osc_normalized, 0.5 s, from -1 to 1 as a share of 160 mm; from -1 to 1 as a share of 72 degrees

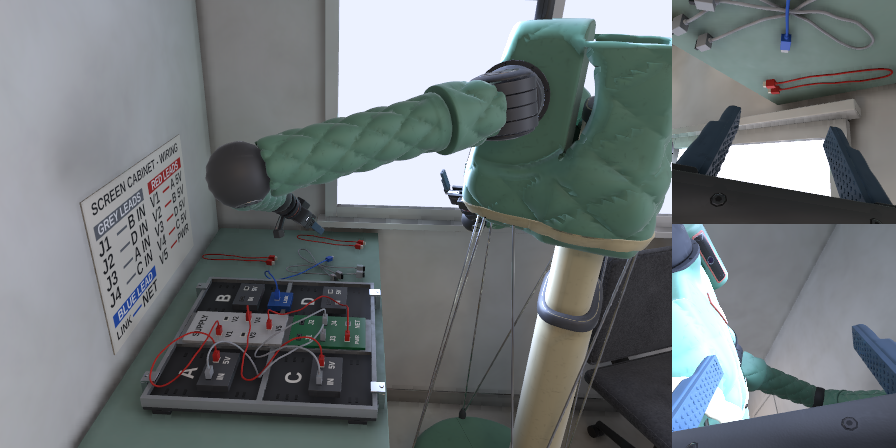R 245 -188 1178, 20 47 86, 98 -15 -14, 110. L 626 93 1029, -10 -72 -68, 96 -25 13, 71. Base. Camera -108 1272 1664, 44 -80 -41, -88 -48 1

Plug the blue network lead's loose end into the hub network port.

[-0.003, -0.004, 0.000, 0.000, 0.000, 0.000, -1.00, 0.020, -0.100, -0.162, 0.018, 0.072, 0.050, -0.29, 0.000, 0.000, 0.000]
